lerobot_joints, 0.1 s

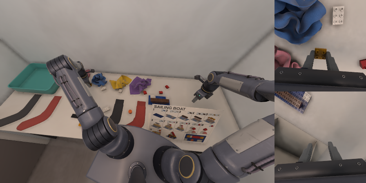R joints 6 35 4 95 -29 53 -38, 493 -250 202, 0 -1 -100, 80 -60 0, 44. L joints 48 51 -6 62 -9 51 -97, 404 639 73, 0 0 -100, -77 -64 -1, 31. Torso joints 588. Base. Head 20 57. Camera 39 26 808, 51 19 -84, 35 -94 0
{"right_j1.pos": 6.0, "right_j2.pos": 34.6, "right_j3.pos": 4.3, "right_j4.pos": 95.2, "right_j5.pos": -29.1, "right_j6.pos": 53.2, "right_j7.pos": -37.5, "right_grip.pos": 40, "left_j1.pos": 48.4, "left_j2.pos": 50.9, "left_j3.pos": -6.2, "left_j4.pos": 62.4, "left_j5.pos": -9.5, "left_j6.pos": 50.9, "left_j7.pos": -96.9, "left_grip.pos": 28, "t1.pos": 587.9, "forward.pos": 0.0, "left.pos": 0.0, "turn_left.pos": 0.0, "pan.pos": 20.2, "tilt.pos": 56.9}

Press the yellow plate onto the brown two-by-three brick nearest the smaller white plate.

{"right_j1.pos": 6.0, "right_j2.pos": 34.6, "right_j3.pos": 4.3, "right_j4.pos": 95.2, "right_j5.pos": -29.1, "right_j6.pos": 53.2, "right_j7.pos": -37.5, "right_grip.pos": 40, "left_j1.pos": 42.6, "left_j2.pos": 45.3, "left_j3.pos": -7.9, "left_j4.pos": 73.5, "left_j5.pos": -10.8, "left_j6.pos": 46.9, "left_j7.pos": -93.3, "left_grip.pos": 0, "t1.pos": 588.1, "forward.pos": 0.1, "left.pos": -0.2, "turn_left.pos": 0.0, "pan.pos": 20.1, "tilt.pos": 56.9}
